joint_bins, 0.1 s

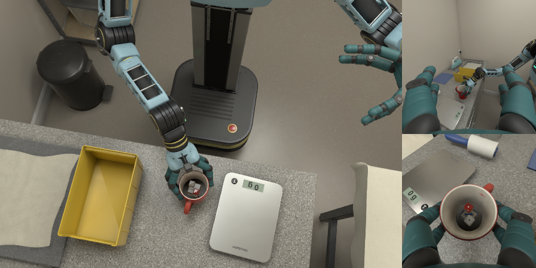R joints 27 10 -42 92 -162 63 -79, 566 22 65, 57 39 -72, 56 -83 0, 71, tips 19 -44 131, 19 43 131, -19 42 131, -19 -43 131. L joints 5 46 42 113 -50 89 -132, 385 313 432, 36 -93 -7, -93 -35 -5, 112, tips 19 66 131, 19 -66 131, -19 -66 131, -19 66 131. Torso joints 822. Camera 726 76 1057, -30 -6 -95, -18 98 0

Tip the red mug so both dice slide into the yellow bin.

128 128 128 128 128 129 128 121 128 134 127 128 120 126 128 121 125 128 135 125 128 128 128 128 128 128 128 255 128 128 128 128 128 128 128 128 128 128 128 128 128
